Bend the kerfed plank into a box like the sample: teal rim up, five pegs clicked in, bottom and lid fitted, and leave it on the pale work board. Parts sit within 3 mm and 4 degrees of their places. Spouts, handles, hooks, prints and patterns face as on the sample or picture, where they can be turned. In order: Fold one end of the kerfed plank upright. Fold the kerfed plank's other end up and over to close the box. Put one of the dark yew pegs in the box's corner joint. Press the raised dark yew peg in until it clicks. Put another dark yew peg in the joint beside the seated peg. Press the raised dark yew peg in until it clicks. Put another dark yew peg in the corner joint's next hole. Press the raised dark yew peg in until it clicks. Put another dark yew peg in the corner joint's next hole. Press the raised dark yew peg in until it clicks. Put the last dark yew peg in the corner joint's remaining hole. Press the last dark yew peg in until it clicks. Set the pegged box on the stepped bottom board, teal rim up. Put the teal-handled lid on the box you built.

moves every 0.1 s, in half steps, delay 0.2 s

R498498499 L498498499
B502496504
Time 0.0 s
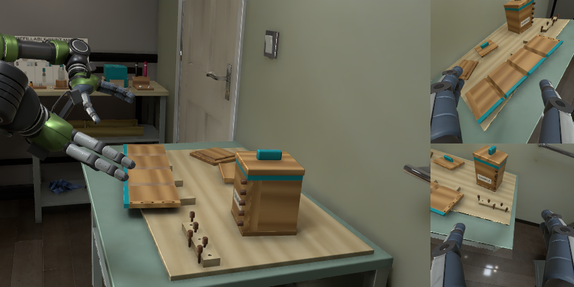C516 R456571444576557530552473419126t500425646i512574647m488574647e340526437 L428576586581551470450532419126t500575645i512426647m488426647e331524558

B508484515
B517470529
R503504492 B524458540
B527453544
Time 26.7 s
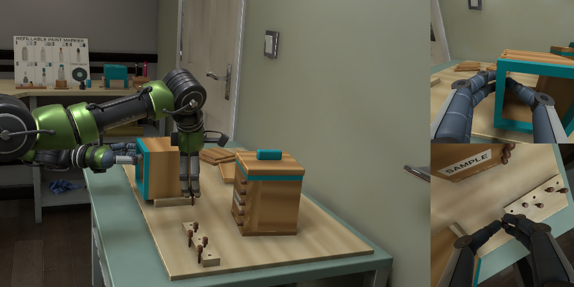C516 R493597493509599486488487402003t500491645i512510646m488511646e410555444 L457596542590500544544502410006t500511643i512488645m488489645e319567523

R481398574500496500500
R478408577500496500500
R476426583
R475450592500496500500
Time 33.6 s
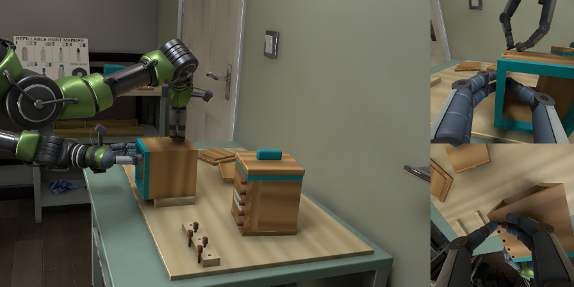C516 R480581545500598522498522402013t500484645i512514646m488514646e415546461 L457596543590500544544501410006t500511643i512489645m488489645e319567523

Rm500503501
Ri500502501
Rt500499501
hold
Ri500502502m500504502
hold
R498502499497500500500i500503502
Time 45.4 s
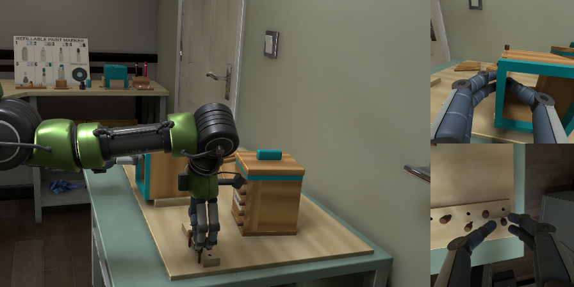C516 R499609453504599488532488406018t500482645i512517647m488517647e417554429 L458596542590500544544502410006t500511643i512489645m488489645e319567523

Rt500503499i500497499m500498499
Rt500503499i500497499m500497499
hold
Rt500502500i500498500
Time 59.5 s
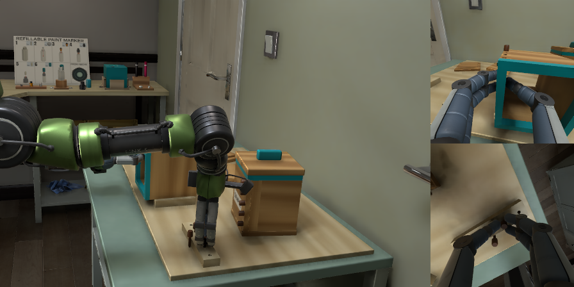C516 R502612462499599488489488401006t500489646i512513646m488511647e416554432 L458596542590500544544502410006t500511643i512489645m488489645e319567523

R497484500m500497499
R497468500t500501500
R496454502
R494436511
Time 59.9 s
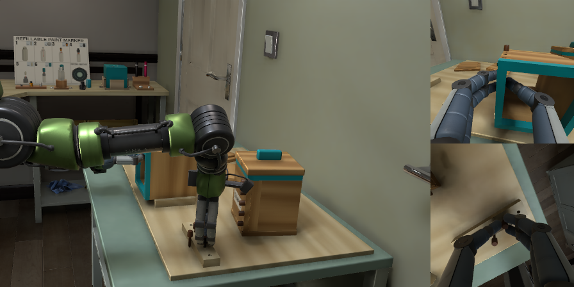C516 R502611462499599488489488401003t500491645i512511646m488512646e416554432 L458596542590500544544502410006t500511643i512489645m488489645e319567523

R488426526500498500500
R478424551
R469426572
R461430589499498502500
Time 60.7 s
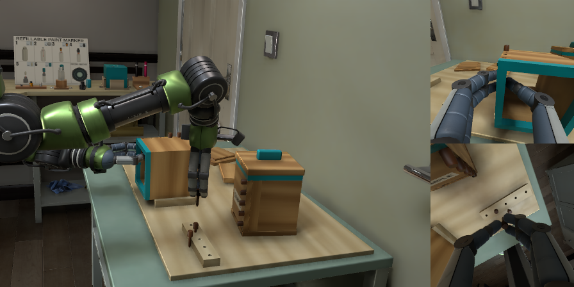C516 R497591475499599487491487401003t500491645i512511646m488511646e416553438 L458596542590500544544502410006t500511643i512489645m488489645e319567523

R455434604
R458436604500498500500
R455442604500496500500
R456454605
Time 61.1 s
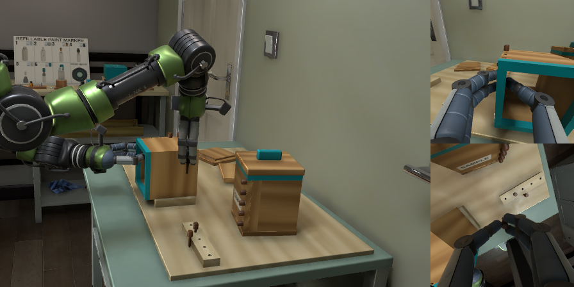C516 R489578495499599487493487401003t500491645i512511646m488511646e416551447 L458596542590500544544502410006t500511643i512489645m488489645e319567523

R454468606502496501500
R455484607
R455496607503496500500
R454504609
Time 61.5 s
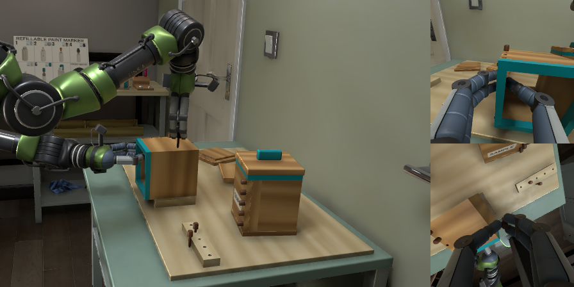C516 R482570513499599487495487401003t500491645i512511646m488511646e417547456 L458596542590500544544501410006t500511643i512489645m488489645e319567523

R452506607501496498500
R455504604
R458504597
R466502577500498500500
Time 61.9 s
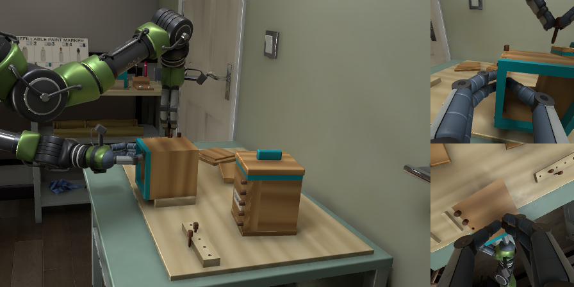C516 R474570532499599487497487401003t500490645i512511646m488511646e415543465 L458596543590500544544501410006t500511643i512489645m488489645e319567523

R474502556
R485500529
hold
R497500500503500500500
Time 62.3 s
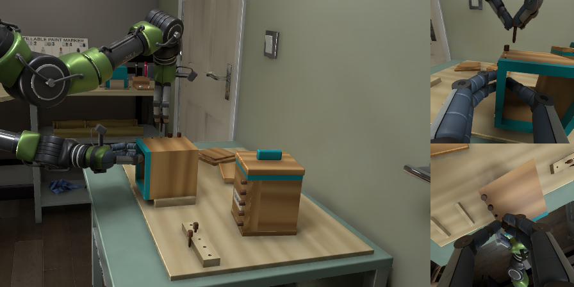C516 R469571546500599486498486401003t500490645i512511646m488511646e414538473 L458596543590500544544501410006t500511643i512489645m488489645e319567523

hold
hold
R501504498501500498500
R504510498
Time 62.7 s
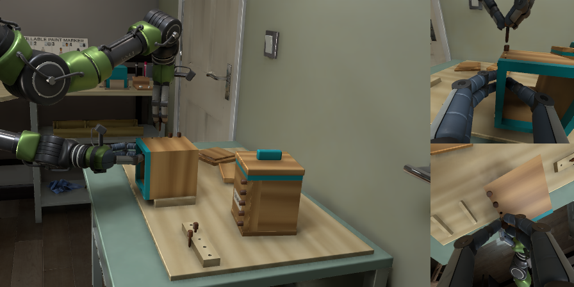C516 R468571548500599487498487401003t500490645i512511646m488511646e413538474 L458596543590500544544501410006t500511643i512489645m488489645e319567523

R504518498502500497500
R502522497
R500522497
R500520497
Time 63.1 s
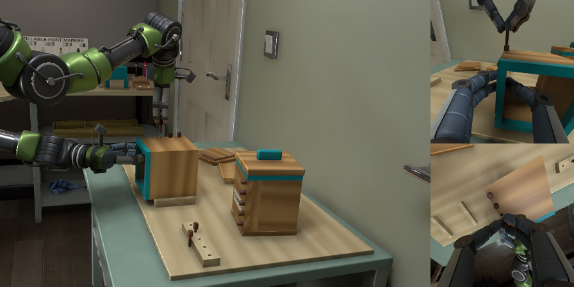C516 R468573548500599488498488401003t500490645i512511646m488511646e413538474 L458596543590500544544501410006t500511643i512489645m488489645e319567523

R498516499
R498514499
R498510499
hold
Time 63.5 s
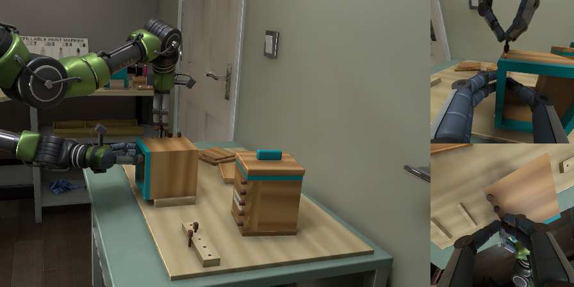C516 R469577548501599489498489401003t500490645i512511646m488511646e413539473 L458596543590500544544501410006t500511643i512489645m488489645e319567523

R498502496t500501500m500499500
R498500493t500499500i500501500m500501500
R499500492t500497500i500503500m500503500
R499498489t500496500i500504500m500504500
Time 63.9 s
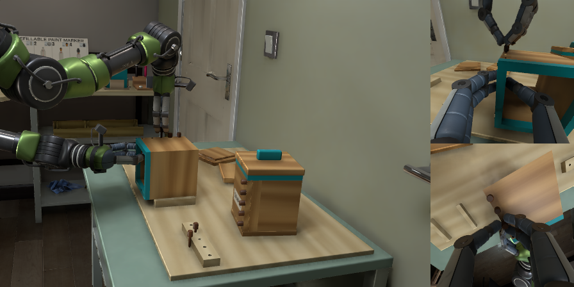C516 R469578548501599489498489401003t500491645i512511646m488511646e412539473 L458596543590500544544501410006t500511643i512489645m488489645e319567523

R499488489t500495500i500505500m500505500
R499476492t500493500i500505500
R499464494m500503500
R498462496
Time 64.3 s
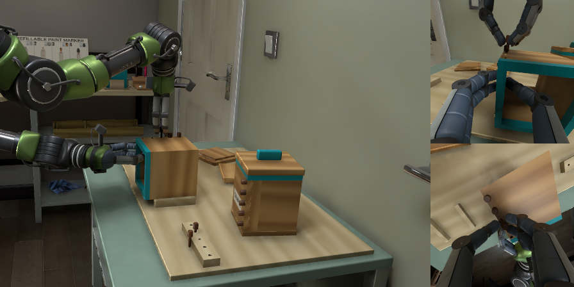C516 R469578547501599489498489401010t500487645i512514646m488515646e412540472 L458596543590500544544501410006t500511643i512489645m488489645e319567523

R498472496498500499500
hold
hold
hold
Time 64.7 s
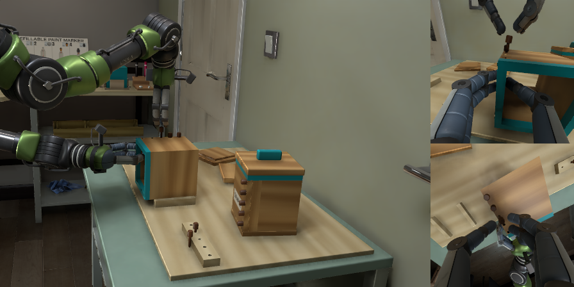C516 R469573546501599489498489401019t500482645i512517646m488518646e413540472 L458596543590500544544501410006t500511643i512489645m488489645e319567523

R498498499 Lt500482491m500516492
hold
hold
R498498496
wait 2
R500498497
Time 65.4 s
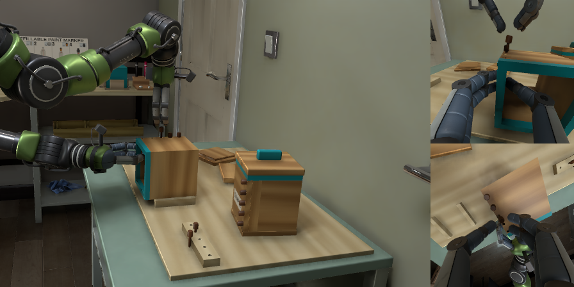C516 R469572546502599488498488401019t500481645i512518646m488518646e413539473 L458596543590500544544501410006t500511643i512489645m488489645e319567523

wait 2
R499500489513500500500
R497502480526500502500
R498506470536498503500
R498506470539498502500
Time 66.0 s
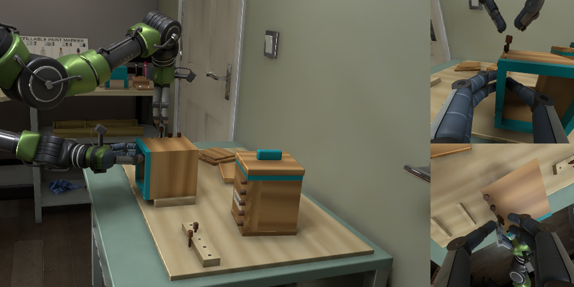C516 R469572546502599489498489401019t500481645i512518646m488518646e413540472 L458596543590500544544501410006t500511643i512489645m488489645e319567523

R499508469537500501500
R498508473537500501500
R499508482
R497510490514500501500
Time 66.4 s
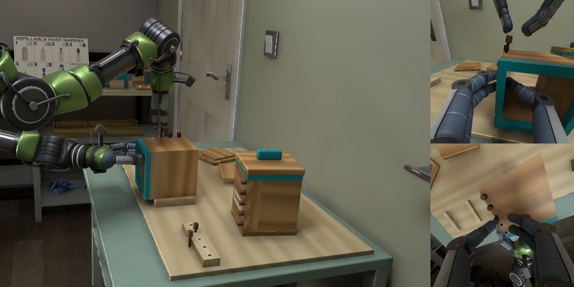C516 R469573542501599510498510401019t500481645i512518646m488518646e409548462 L458596543590500544544501410006t500511643i512489645m488489645e319567523

R498514499
R499516502
R499518502
R499520502
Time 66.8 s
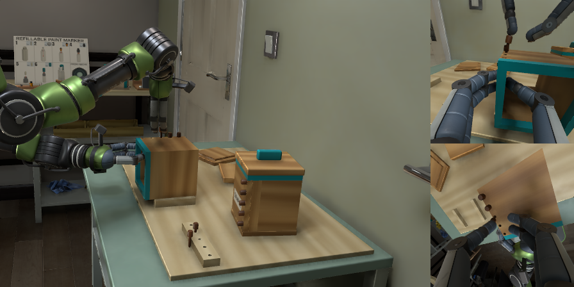C516 R469575540500598522498522402019t500481645i512518646m488518646e407552456 L457596543590500544544501410006t500511643i512489645m488489645e319567523

R499522502t500499500
R498524499t500499501
R497526498t500499501
R500522497
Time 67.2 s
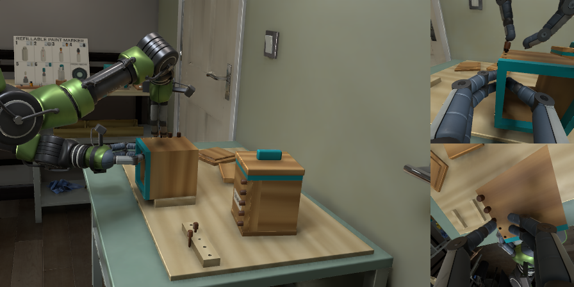C516 R469578541500597522498522403019t500482645i512518646m488518646e407553456 L457596543590500544544501410006t500511643i512489645m488489645e319567523

hold
hold
hold
R500510497
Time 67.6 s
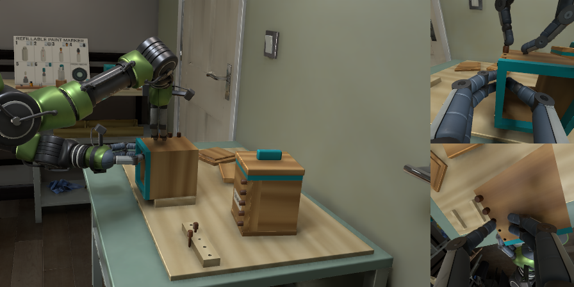C516 R469580541500597523498523403020t500481645i512518646m488518646e406553455 L457596543590500544544501410006t500511643i512489645m488489645e319567523

R499502494t500499501
R502490484494500501500t500503499i500498499m500497499
R508476471493498499500t500506498i500496499m500495499
R518464443491494498500t500508497i500495498m500494498
R526458417490492497500t500499501i500501501m500502501
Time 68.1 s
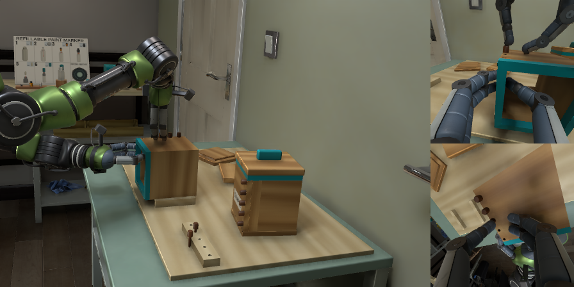C516 R469579540500597523498523403020t500480645i512517646m488517646e406553455 L458596543590500544544501410006t500511643i512489645m488489645e319567523

R536462391487490497500
R537468380484488498500
R540478377483488499500
R540492379483488499500
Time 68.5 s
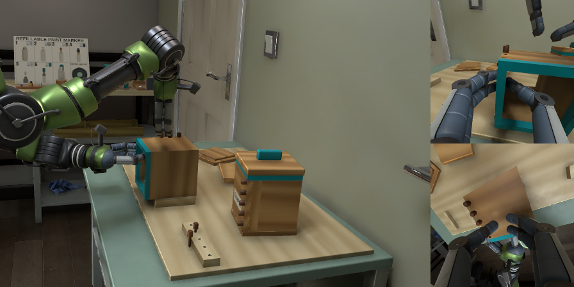C516 R472574531500598518502518402013t500485644i512515645m488514646e409553452 L458596543590500544544501410006t500511643i512489645m488489645e319567523

R541518382483488499500
R538540385484488498500
R536560389484488498500
R534568390484488498500
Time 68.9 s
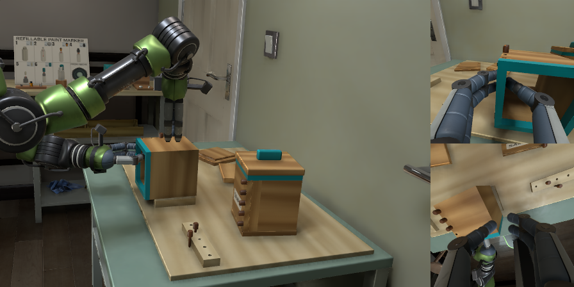C516 R479571510500600509509509401018t500482645i512517646m488517647e413553447 L458596543590500544544501410006t500511643i512489645m488489645e319567523

R535574393481488498500
R535574393481488498500
R534572397484490498500
R531566405486490499500
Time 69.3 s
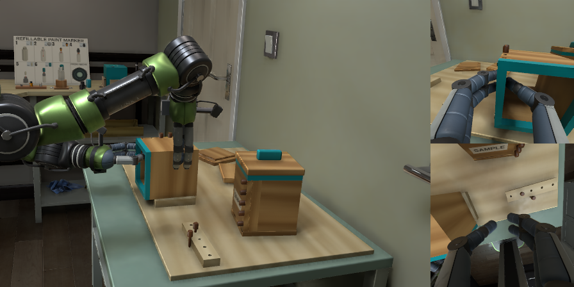C516 R486583489501600499517498401018t500482645i512517646m488517647e413555440 L458596542590500544544502410006t500511643i512489645m488489645e319567523

R524554423488492499500
R517538442491494498500
R510520467494496498500
R503508487
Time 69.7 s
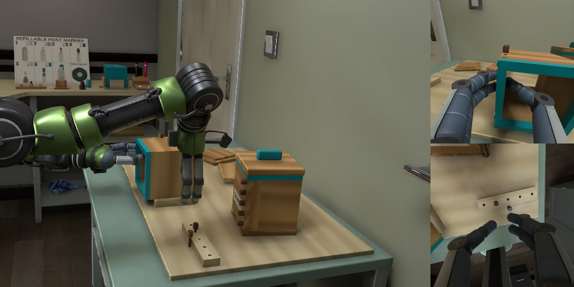C516 R491594473502600491522491403018t500482645i512517646m488517647e414555435 L458596542590500544544502410006t500511643i512489645m488489645e319567523

hold
hold
hold
hold
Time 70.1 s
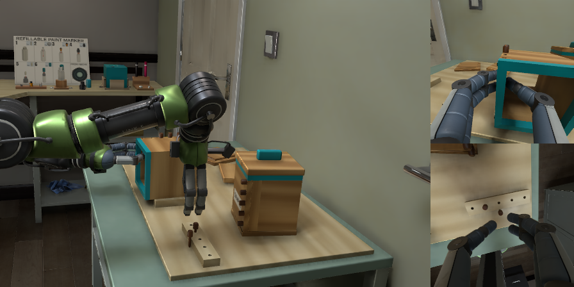C516 R493598468503599488524487404018t500482645i512517646m488517647e414555434 L458596542590500544544502410006t500511643i512489645m488489645e319567523

R498506499
R498516499
R498530499
R500540500
R500546500
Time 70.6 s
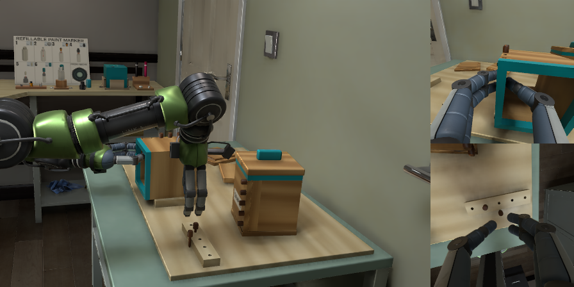C516 R493599468503599487524487404018t500482645i512517646m488517647e414555434 L458596542590500544544502410006t500511643i512489645m488489645e319567523

R500546500
R498540499
R498532499t500504500i500496500m500495500
R498522499t500505500
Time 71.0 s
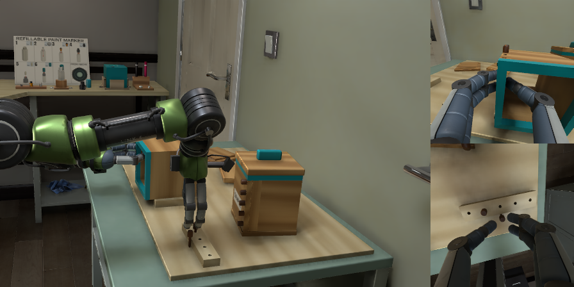C516 R494606468503599487524487404018t500482645i512517646m488517647e413555434 L458596542590500544544502410006t500511643i512489645m488489645e319567523

R498514499t500505500i500495500m500494500
R497508500t500505500i500495500m500495500
Rt500502499i500499499m500498499
Rt500503499i500498499m500497499
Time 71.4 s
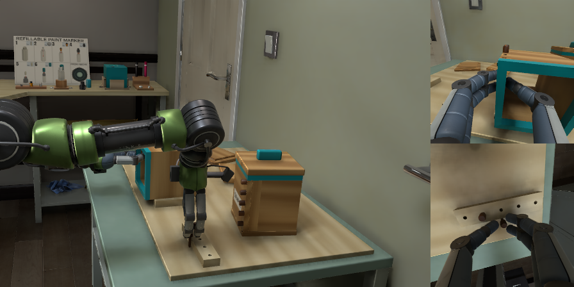C516 R494611468503599487524487404010t500486645i512513646m488513647e413556434 L458596542590500544544502410006t500511643i512489645m488489645e319567523

Ri500499500
Ri500498500m500497499
hold
R498492499
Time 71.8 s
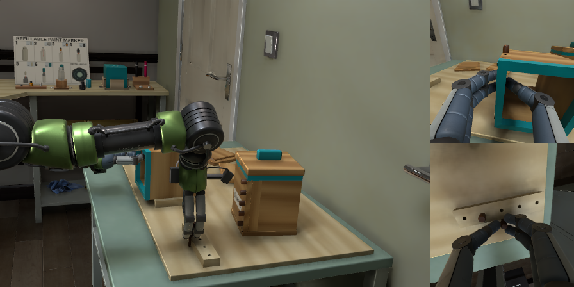C516 R494612468503599487524487404005t500489645i512511646m488511646e413556434 L458596542590500544544502410006t500511643i512489645m488489645e319567523

R498484499
R498468499
R498452503
R493434512500502500500
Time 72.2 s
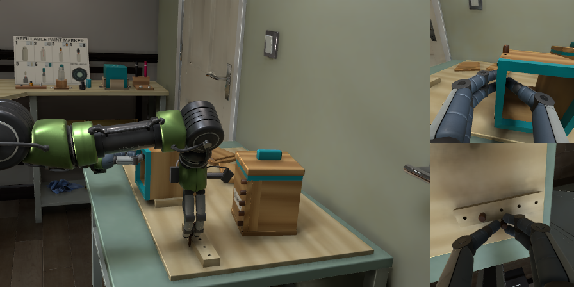C516 R494611468503599487524487404004t500489645i512510646m488510646e413556434 L458596542590500544544502410006t500511643i512489645m488489645e319567523

R486422527
R478416551500506500500
R468416574500508500500
R461418589500510500500
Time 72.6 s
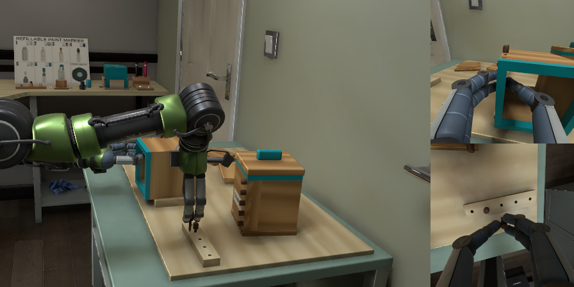C516 R493601470503599488523487404004t500489645i512509646m488510646e413555435 L458596542590500544544502410006t500511643i512489645m488489645e319567523

R458420597500510500500
R456422600500510500500
R456424600500510500500t500502500
R455426601500510500500
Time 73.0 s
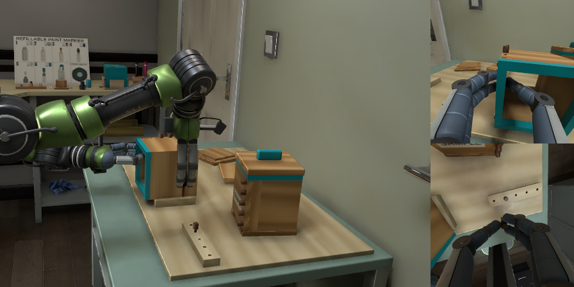C516 R488587483503599487519487403004t500489645i512509646m488510646e413554441 L458596542590500544544502410006t500511643i512489645m488489645e319567523

R457428601502510501500
R455442604502510501500
R455456604502510501500t500502499
R452478607500510500500
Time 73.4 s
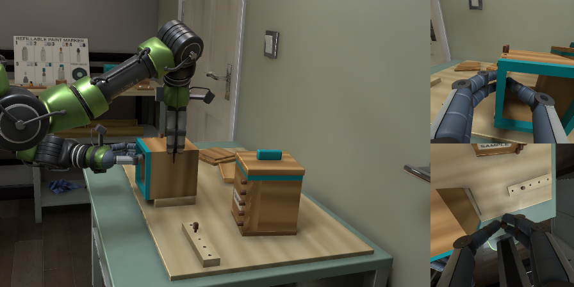C516 R480575501502599487513487402003t500489645i512509646m488510646e414552449 L458596542590500544544501410006t500511643i512489645m488489645e319567523

R453492610500510500500
R452502612500510500500
R453504610501510498500
R452506607501510498500
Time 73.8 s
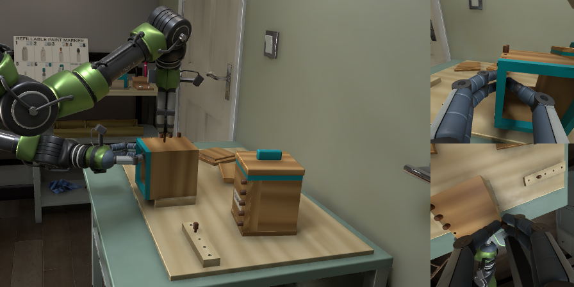C516 R473570519501599487507487401003t500490645i512509646m488510646e413548459 L458596542590500544544501410006t500511643i512489645m488489645e319567523

R456506600501510498500
R463504580502508501500
R473502558503506500500
R484500531
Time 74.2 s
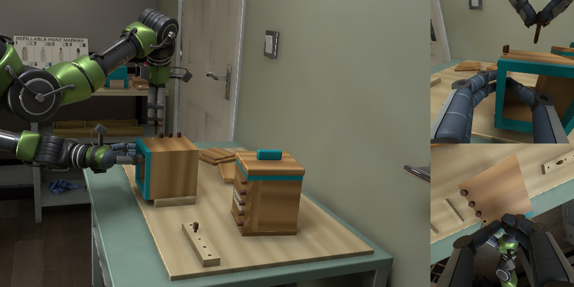C516 R465571538500599486501486401003t500490645i512509646m488510646e411544468 L458596543590500544544501410006t500511643i512489645m488489645e319567523

hold
hold
hold
hold
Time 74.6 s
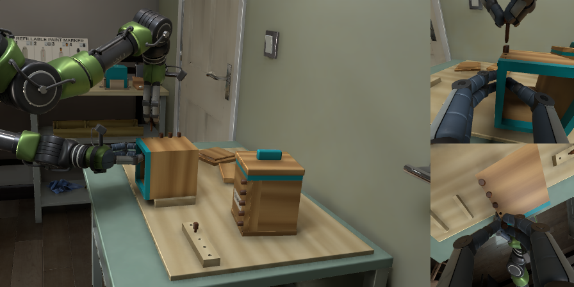C516 R462571546500599487498487401003t500490645i512509646m488510646e410542472 L458596543590500544544501410006t500511643i512489645m488489645e319567523

hold
hold
R501498496
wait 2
R497500498
hold
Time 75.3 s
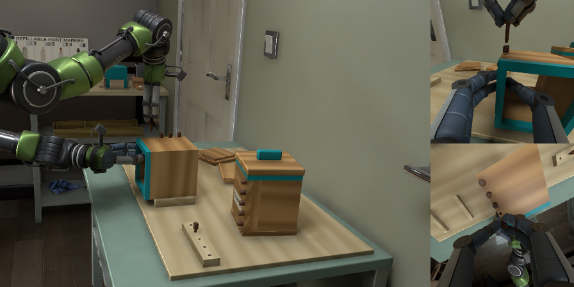C516 R462571545500599488498488401003t500490645i512509646m488510646e410542472 L458596543590500544544501410006t500511643i512489645m488489645e319567523

hold
R498504499
R501512498
R501518498500500503500
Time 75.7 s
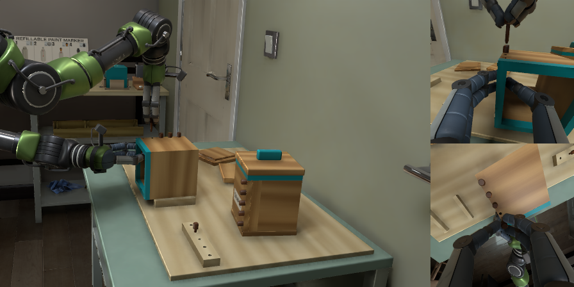C516 R462571545500599488498488401003t500490645i512509646m488510646e410542472 L458596543590500544544501410006t500511643i512489645m488489645e319567523

R501520498
R500520500
R498520499
R498518499
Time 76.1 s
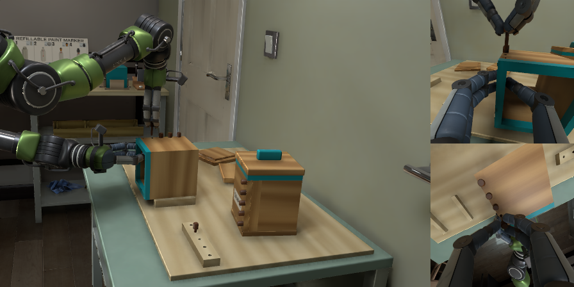C516 R463575546499599488498488401003t500490645i512509646m488510646e410542471 L458596543590500544544501410006t500511643i512489645m488489645e319567523

R498514499
R498510499
R500506497m500498500
R498504496t500501500m500499500
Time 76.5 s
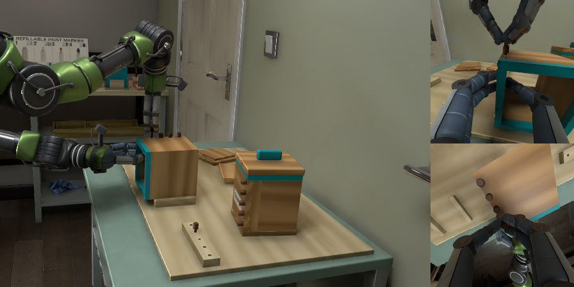C516 R463578546499599488498488401003t500490645i512509646m488510646e410543471 L458596543590500544544501410006t500511643i512489645m488489645e319567523

R499502494t500499500i500501500m500501500
R499500492t500497500i500503500m500502500
R499496489t500496500i500504500m500504500
R499486489t500495500i500505500m500505500
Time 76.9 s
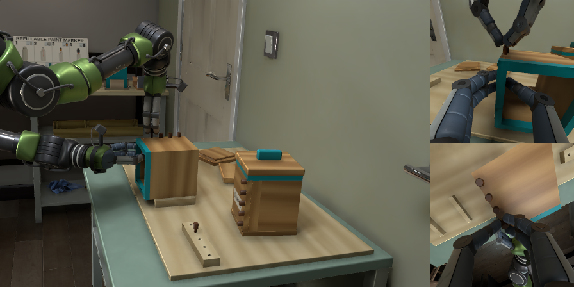C516 R463578546499599488498488401004t500490645i512510646m488511647e409543471 L458596543590500544544501410006t500511643i512489645m488489645e319567523

R499476492t500493500i500506500m500505500
R498466493t500494501i500505501m500504500
R498464496
R498472496t500499500
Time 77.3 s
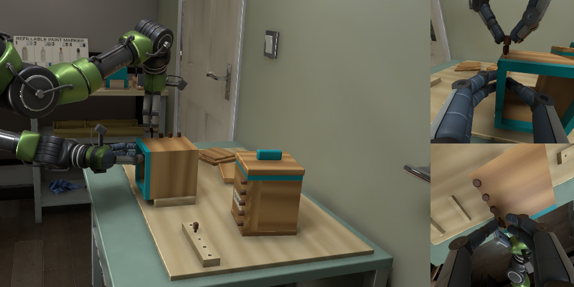C516 R463576544499599488498488401015t500483645i512515646m488516647e409543470 L458596543590500544544501410006t500511643i512489645m488489645e319567523

hold
hold
hold
hold
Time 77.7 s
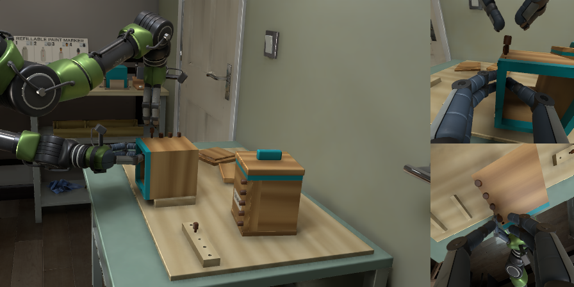C516 R463572544499599488498488401019t500481645i512517647m488518647e410543471 L458596543590500544544501410006t500511643i512489645m488489645e319567523

R500500490513500500500
R499504482524500498500
R501506473535500497500
R499506472540500498500
R499506472540500498500
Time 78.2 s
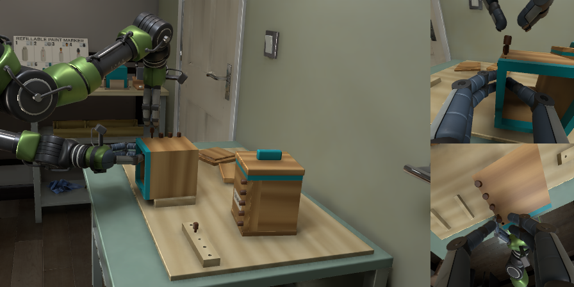C516 R463573543499600496498496400019t500481645i512517647m488518647e409545468 L458596543590500544544501410006t500511643i512489645m488489645e319567523

R500508474538500499500
R499510482526500500500
R497512490
R497514498
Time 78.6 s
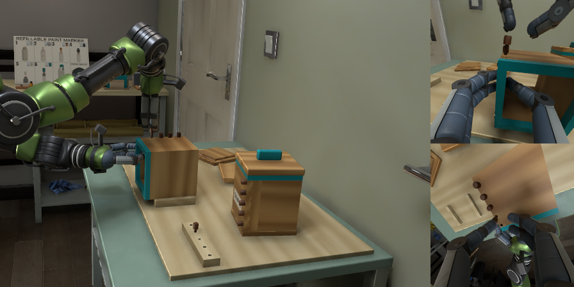C516 R463574539500598518498518402019t500481645i512517647m488518647e405553457 L457596543590500544544501410006t500511643i512489645m488489645e319567523

R496516502
R496518502
R496520502500500500500
R497522500
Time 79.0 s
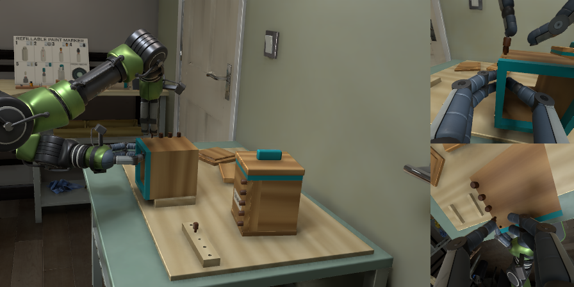C516 R463576539500598522498522402019t500481645i512517647m488518647e403555454 L457596543590500544544501410006t500511643i512489645m488489645e319567523

R497524498t500499501
R497526498
R497524498
R497518498
